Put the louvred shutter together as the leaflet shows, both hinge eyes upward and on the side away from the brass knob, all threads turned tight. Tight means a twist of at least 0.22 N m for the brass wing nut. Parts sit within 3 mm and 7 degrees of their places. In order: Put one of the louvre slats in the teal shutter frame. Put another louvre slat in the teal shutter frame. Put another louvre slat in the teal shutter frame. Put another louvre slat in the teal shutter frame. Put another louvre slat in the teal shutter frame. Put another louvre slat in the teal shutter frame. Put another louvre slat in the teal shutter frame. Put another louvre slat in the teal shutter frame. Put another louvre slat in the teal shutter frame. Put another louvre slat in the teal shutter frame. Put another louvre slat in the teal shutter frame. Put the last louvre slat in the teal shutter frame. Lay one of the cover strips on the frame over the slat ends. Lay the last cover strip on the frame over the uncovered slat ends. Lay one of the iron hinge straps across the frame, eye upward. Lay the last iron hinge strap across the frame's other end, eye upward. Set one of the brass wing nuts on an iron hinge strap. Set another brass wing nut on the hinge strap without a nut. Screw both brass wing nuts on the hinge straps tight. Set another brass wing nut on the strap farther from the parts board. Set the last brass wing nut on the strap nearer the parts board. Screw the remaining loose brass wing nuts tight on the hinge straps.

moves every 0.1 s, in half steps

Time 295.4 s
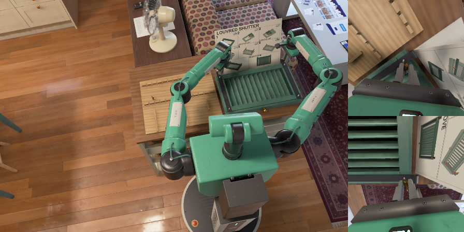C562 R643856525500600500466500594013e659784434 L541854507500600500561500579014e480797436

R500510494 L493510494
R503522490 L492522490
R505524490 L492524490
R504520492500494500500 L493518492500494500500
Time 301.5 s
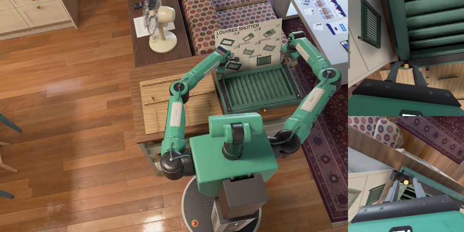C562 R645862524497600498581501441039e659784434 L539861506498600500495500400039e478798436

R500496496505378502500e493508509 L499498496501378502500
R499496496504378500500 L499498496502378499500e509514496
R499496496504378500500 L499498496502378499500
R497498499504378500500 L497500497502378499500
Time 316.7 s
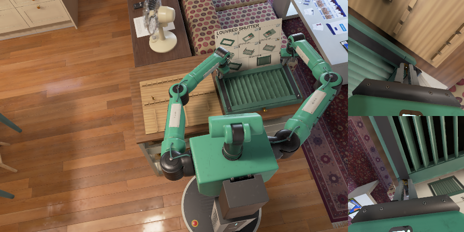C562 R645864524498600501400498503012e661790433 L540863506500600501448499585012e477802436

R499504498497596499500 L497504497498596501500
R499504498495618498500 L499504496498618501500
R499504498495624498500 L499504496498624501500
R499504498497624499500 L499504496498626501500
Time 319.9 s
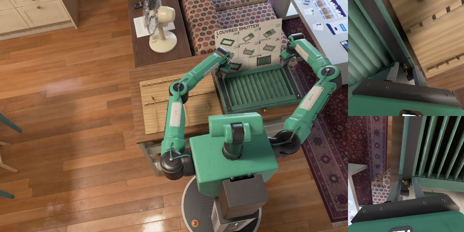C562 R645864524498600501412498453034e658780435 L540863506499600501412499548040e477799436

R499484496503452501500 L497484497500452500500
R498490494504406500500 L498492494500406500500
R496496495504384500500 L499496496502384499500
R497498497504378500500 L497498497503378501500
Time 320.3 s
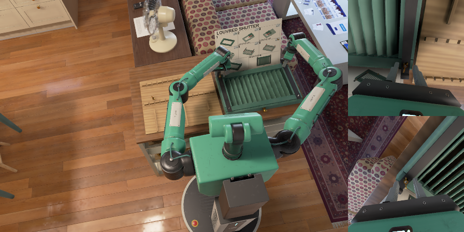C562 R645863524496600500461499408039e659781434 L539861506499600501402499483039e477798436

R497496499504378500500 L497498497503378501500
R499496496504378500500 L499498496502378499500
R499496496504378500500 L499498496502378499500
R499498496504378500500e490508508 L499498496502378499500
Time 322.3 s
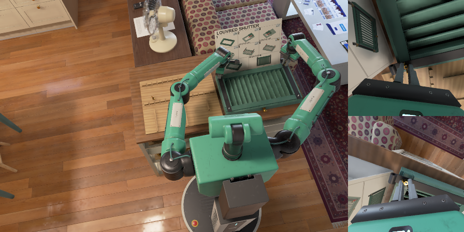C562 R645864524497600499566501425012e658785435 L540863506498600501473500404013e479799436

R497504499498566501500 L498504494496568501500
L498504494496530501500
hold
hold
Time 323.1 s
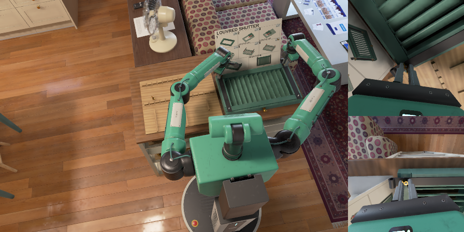C562 R645864524497600499533500406013e659785434 L540863506498600501447499415013e479799436

R497502499501506502500
hold
R497502499501504502514 L496504495500504500514
hold
hold
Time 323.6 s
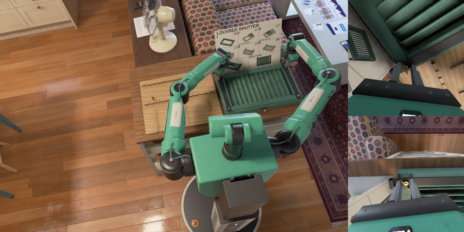C562 R645865524497600499532500405027e659785434 L539864506498600501446500416027e478799436

hold
R499492496 L499494496
R499476496e493488505 L499478496
R494458496 L496460495500498500500
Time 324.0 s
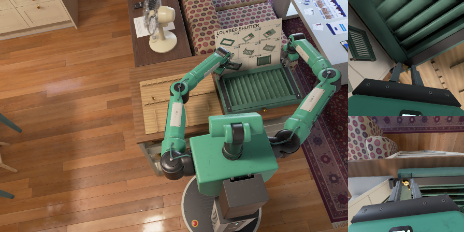C562 R645864524496600499531501405027e659784434 L539863506498600501446499416027e478798436

R478446493500496500500 L480446492500490500500e484486502
R457446488500490500500 L459444488500476500500e458482503
R423464484500480500500 L425462481499456498500
R394484478499472498500 L397482475499438498500
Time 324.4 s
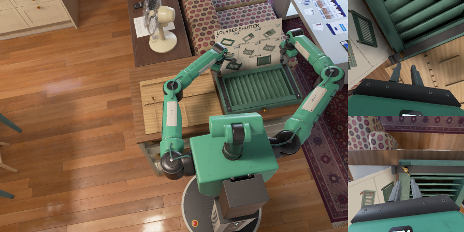C562 R636854523496600499538501408027e659779433 L531853504498600500461499408027e467794437

R376494476499468498500 L380494470500428500500
R373496475500468500500 L377498467500424500500
R375498474500468500500e461492527 L374498466498422501500
R375498474500468500500e454488530 L376498465497422499500
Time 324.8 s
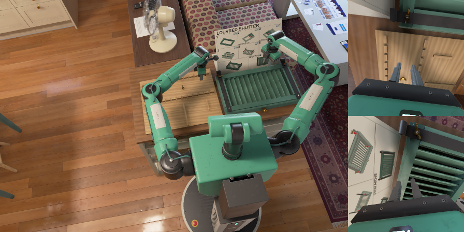C562 R610854518497600498559500419027e654777437 L506852498498600499515500401027e440793432

R373498475500468500500e445490536 L374500466500422500500
R373498475500468500500 L374500466500424500500
R373498475501466502500 L375498468500424500500
R373498475501466502500 L375498468498422501500
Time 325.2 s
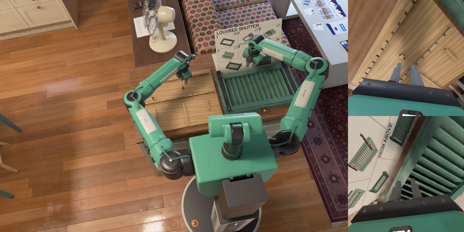C562 R582854513498600498577500436027e642775444 L479852491499600499566500425027e418793421

R375498474502468499500 L377498467498424501500
R376498476502468499500 L377498469500424500500
R373498475500468500500e410498534 L375498468500422500500
R375498474500468500500 L375498468500422500500
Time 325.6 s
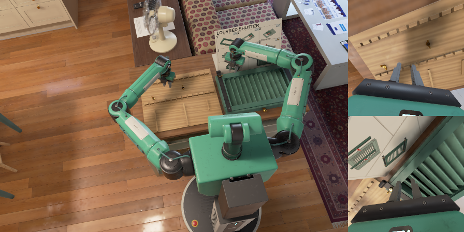C562 R556854508499600498590500456027e626774451 L453852485501600498596499473027e401794408

R376496476501468502500 L377498467501424502500
R376498476501466502500 L377498467501424502500
R376498476500466500500 L379498468500424500500
R376500476502468499500 L379498468500424500500
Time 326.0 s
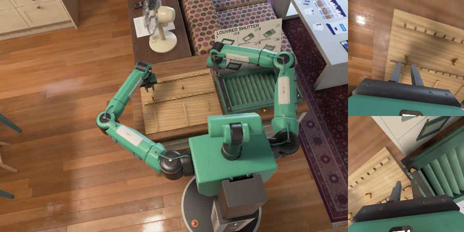C562 R528854503499600497598500479027e606776456 L426852478501600499596499529027e388794393

R376498478503468501500 L393498472499432503500
R376498476501468502500 L410498476499442503500
R378498477501468502500 L438498483501460502500
R380500476501468502500 L462498489500476500500
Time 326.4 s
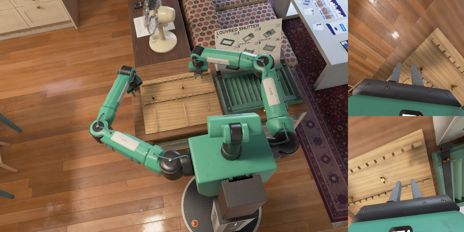C562 R501854499500600498600500503027e583779457 L407852474501600499575499566027e383794383

R385504477502468499500 L483496494
R399512480502472499500 L497496499501498502500
R426532485501480502500 L504496499501500502500
R458552490501488502500
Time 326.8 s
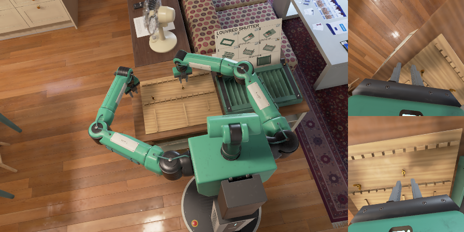C562 R479857495501600497597500523027e561785452 L404852473501600500572499569027e382794382

R484550497
R497534499
R501516497
hold
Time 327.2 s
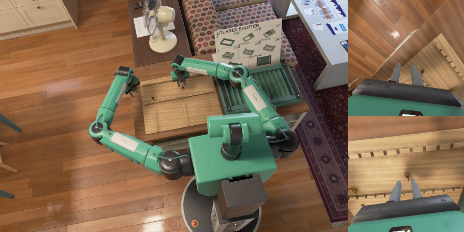C562 R477865494501600498597500525027e557790451 L404852473501600499572500569027e382794382

hold
hold
hold
R504498499
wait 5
R506498498 L506496500
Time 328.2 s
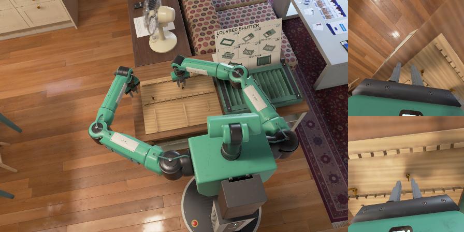C562 R477865494500600498597500525027e557790451 L404852473501600499572500569027e382794382

hold
R506498498
hold
hold
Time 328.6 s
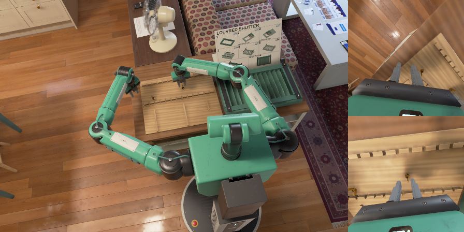C562 R477866494500600498597500525027e558790451 L405852473501600499572500569027e382794382

hold
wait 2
R506512500503500501500
R509526501
R509534501503498501500
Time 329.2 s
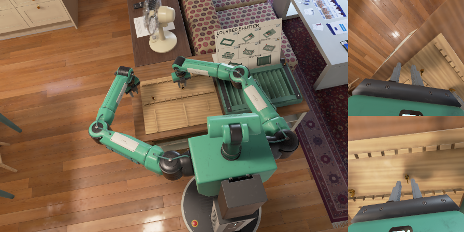C562 R478868495500600499597500525027e558791451 L405852473501600499572500569027e382794382

R507534502
R504530500
R504522499
hold
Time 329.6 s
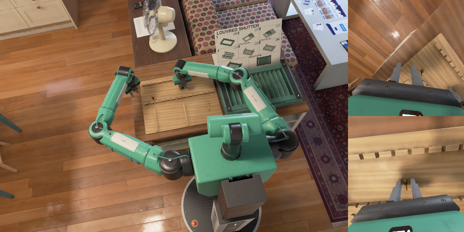C562 R479875495500600500597500526027e558795451 L405852473501600499572500569027e382794382

R501500497
hold
R501498497502500499473
hold
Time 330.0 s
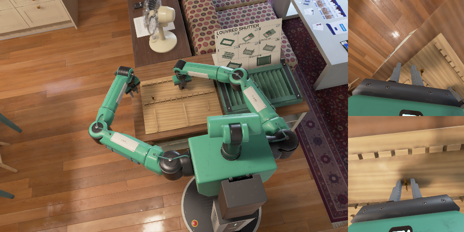C562 R478876495500600500597500526017e558796451 L405852473501600499572500569027e382794382

hold
hold
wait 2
R503478497
R506452498e501472502
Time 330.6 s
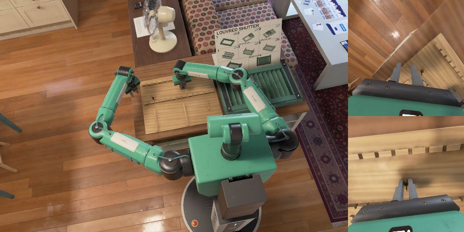C562 R478874495500600500597500526014e558795451 L405852473501600499572500569027e382794382

R509424496e510454505 Le503502507
R519410495498496501500e522446507
R548424491498486501500e555454516
R580450485500476500500e585458522
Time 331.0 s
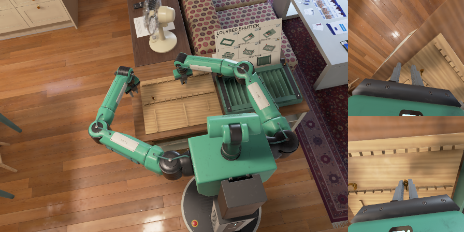C562 R483858494500600500595500530014e566783453 L404852473501600500572499569027e382793383

R610480480500468500500
R626492476498462501500
R631498474498460501500
R634498476498460501500
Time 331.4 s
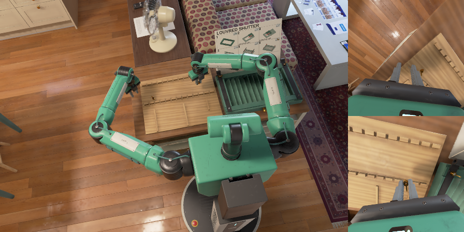C562 R507856490499600501584500554014e593777457 L405852473501600499572500569027e382794382

R633500474497460499500
R634502476499458498500
R632500476500458500500
R632500476500460500500e616496467
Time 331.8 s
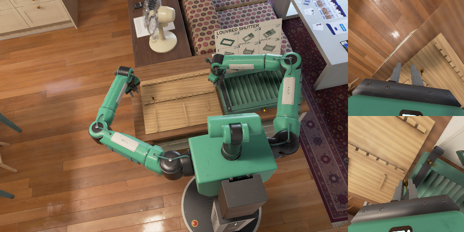C562 R535856486499600501564500576014e620775453 L405852473501600499572500569027e382794382

R633500474497460499500e613498460
R633500474497460499500e610502452
R632500476500460500500e609506444
R632500476500460500500e607508437
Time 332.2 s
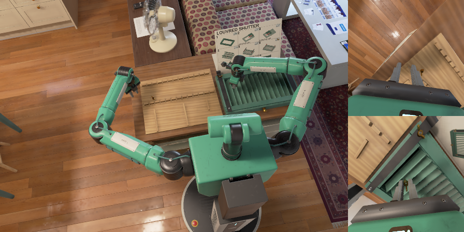C562 R562855481499600500540500592014e645775443 L405852473501600499572500569027e382794382

R632500476500460500500e602512430
R630500477500460500500e597514423
R630500477499460498500e588516420
R629500475497460499500e580518417
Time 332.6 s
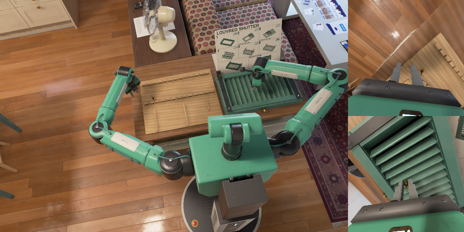C562 R591856476499600501511500599014e667778426 L405852473501600499572500569027e382794382

R629500475498460501500e575520410
R628498476500460500500e566520409 L504498499
R628500476502460499500 L520502501
R628498478500460500500 L540508504
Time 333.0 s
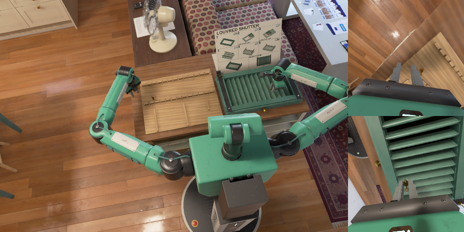C562 R618856471499600500481500598014e683783405 L406852473501600499572500570027e383794383

R630500477499460498500 L573518511
R626498478500460500500 L597526515
R616500478500464500500 L600534516e531512548
R598500483500468500500 L579540511
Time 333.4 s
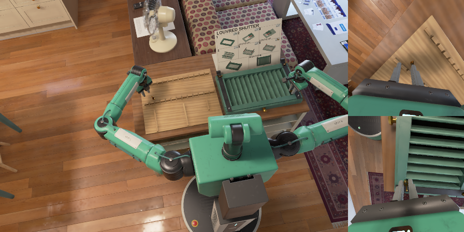C562 R645856467499600499455500589014e691789385 L424857476501600499572500569027e387796391

R570498487501476497500 L547538506
R541496491501486497500 L520532501
R518496496 L504518499
hold
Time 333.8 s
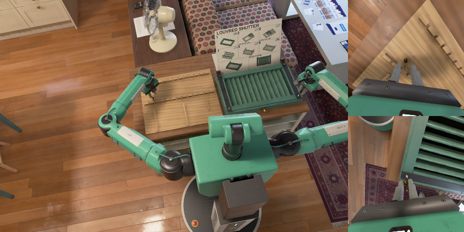C562 R656856465500600500444500583014e692791379 L431864477501600499572500569027e390799394

hold
hold
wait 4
L497498499
R495496498 L495498498
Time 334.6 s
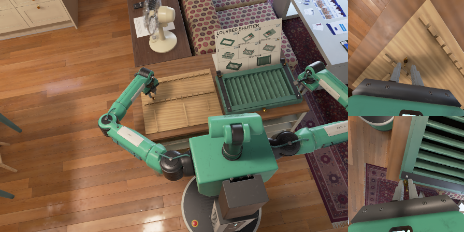C562 R656856465500600500444500583014e692791379 L431864478501600499572500569027e390799394

L495500498
L497500497
hold
hold
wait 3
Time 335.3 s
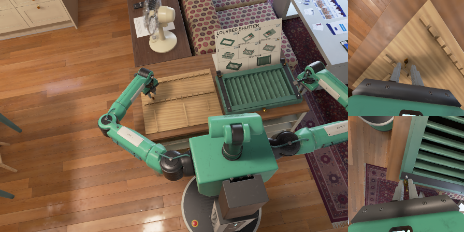C562 R655856465500600500444500583014e692791379 L430864477501600499572500569027e390799394

L499512498500502500500
L499526498502504499500
L499536498502504499500
L499536498
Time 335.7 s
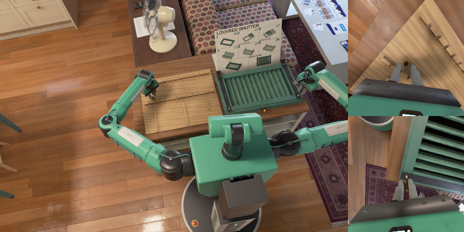C562 R655856465500600500444500583014e692791379 L430869478501600500573499568027e390801394

L501530497
L501520497
L499510498
L499504498
